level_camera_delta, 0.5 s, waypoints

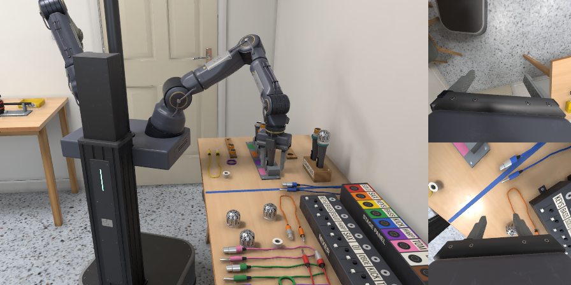R 209 591 1217, -1 100 1, 89 1 -46, 60. L -681 446 1892, 0 100 0, -96 0 26, 110. Base. Camera 734, 0 38 92, 100 0 0

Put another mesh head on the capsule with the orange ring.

R483539390500428500500 L500500499 B500500500
